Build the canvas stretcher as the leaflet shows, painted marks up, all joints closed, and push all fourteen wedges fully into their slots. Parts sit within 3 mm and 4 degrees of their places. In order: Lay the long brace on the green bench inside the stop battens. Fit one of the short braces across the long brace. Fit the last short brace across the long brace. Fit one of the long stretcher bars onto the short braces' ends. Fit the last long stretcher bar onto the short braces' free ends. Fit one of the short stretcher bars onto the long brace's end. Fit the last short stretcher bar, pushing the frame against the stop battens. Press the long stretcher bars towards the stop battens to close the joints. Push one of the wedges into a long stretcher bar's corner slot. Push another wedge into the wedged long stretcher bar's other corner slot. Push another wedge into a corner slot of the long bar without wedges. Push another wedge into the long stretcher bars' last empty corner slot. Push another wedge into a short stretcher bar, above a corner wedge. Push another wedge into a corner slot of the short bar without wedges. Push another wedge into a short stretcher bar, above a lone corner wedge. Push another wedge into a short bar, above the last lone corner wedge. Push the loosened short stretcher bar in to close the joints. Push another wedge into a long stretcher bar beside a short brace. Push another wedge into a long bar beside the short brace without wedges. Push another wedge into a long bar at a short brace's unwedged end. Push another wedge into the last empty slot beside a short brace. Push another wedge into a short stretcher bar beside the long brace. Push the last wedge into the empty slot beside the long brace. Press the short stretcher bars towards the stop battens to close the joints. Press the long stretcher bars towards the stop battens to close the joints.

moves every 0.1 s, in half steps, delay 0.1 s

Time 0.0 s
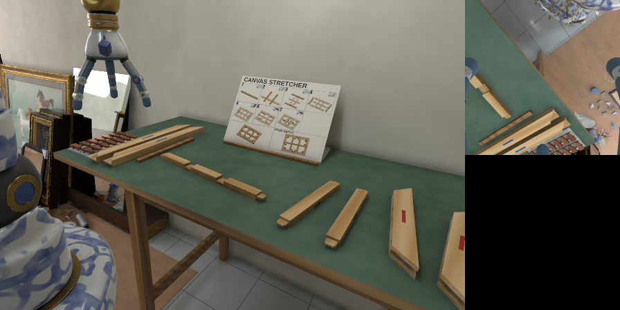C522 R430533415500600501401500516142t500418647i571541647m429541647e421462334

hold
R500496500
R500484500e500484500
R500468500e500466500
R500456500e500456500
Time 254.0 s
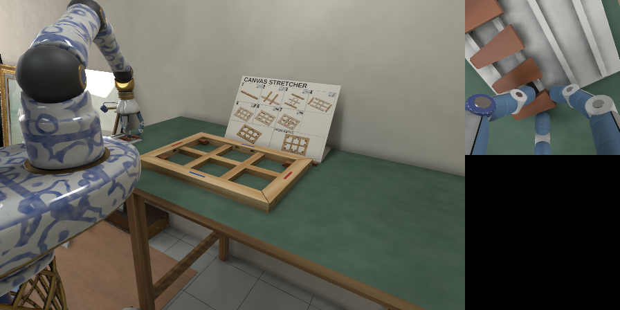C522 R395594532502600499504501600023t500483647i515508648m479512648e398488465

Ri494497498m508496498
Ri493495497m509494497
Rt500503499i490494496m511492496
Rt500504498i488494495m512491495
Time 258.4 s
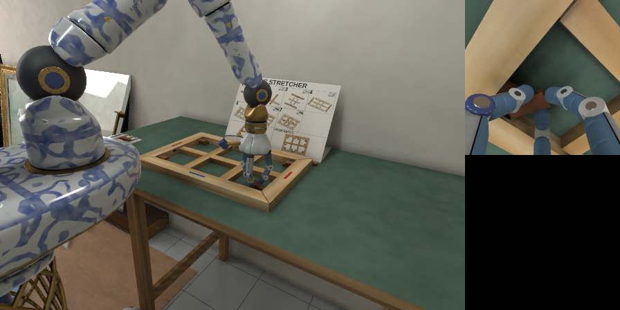C522 R519593433503600498537500593018t500480648i511505648m483509649e471465421

R505500496505500503500
R506500494509500505500
R507500492
R505500496
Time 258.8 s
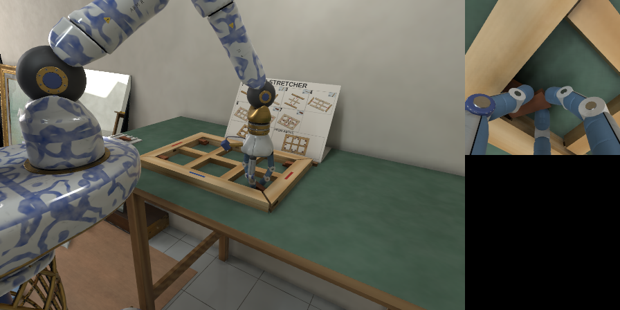C522 R520593431500600502537498593018t500480648i511505648m483509649e473465417

hold
hold
hold
hold
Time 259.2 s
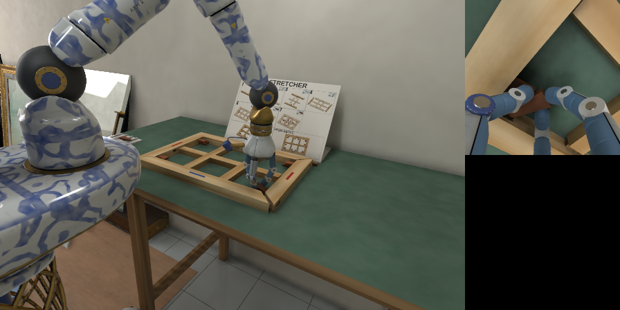C522 R521593430500600502537498593018t500480648i511505648m483509649e474465417

hold
hold
R499500502
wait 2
R495500504499500502500
R491500507
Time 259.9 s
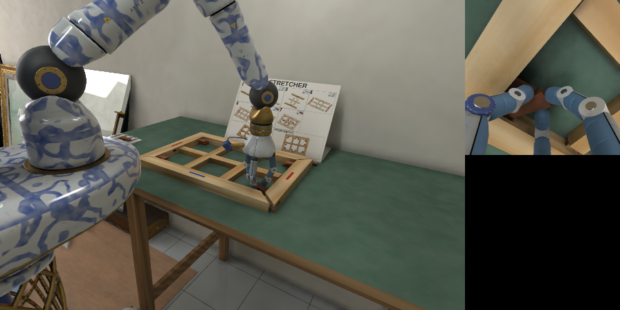C522 R521593430500600502537498593018t500480648i511505648m483509649e473465417

R494496510495496497500
R497492512491494495500
R497494510493496496500
hold
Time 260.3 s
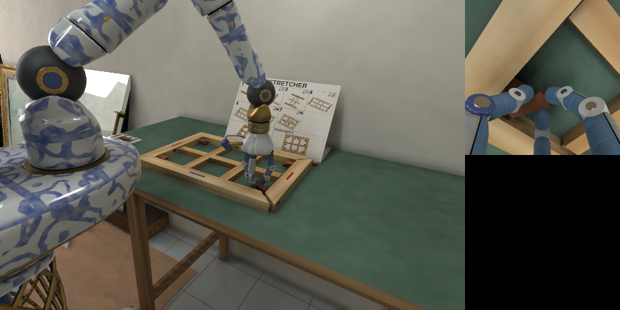C522 R520592432502600499535500594018t500480648i511505648m483509649e471464420

hold
hold
R503506499
R508508495
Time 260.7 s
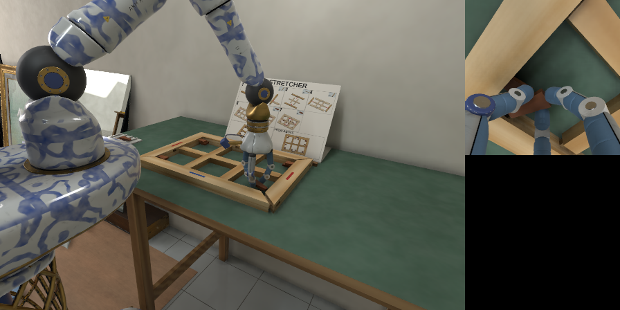C522 R520592432502600498534501594018t500480648i511505648m483509649e471465421

R509506493498500499500
R506502494
hold
R503500499
